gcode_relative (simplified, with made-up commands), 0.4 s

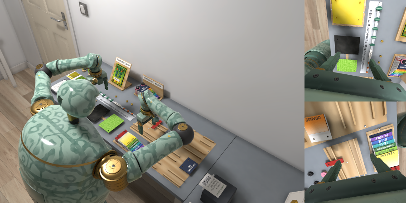R 493 -50 78, 0 -1 -100, -100 7 0, 88. L 463 306 161, 1 0 -100, 99 -16 1, 88. Base. Camera -183 -674 1096, 56 49 -67, 66 -75 0

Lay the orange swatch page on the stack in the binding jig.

T1 G91 G1 X65.5 Y-58.6 Z-4.8 A0.0 B0.2 C-2.5 S87.6
